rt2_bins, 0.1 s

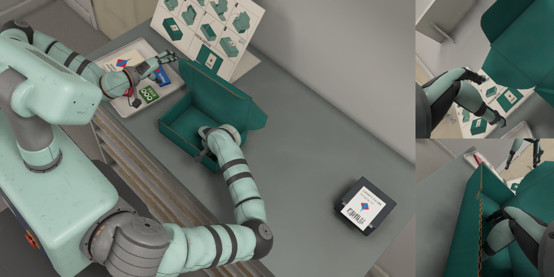R 465 -9 12, 1 1 -100, 37 93 2, 58, tips 13 -10 102, 13 85 105, 5 37 62. L 518 225 139, 74 -6 -67, -67 6 -74, 81, tips 13 11 103, 18 -87 105, 3 -89 105. Base. Camera -15 -462 1110, 39 36 -85, 72 -69 4

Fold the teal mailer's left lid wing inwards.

0 128 128 128 128 128 128 117 128 128 128 128 128 128 128 128 128 128 128 127 128 128 128 2 128 128 128 128 128 128 128 128 128 128 128 128
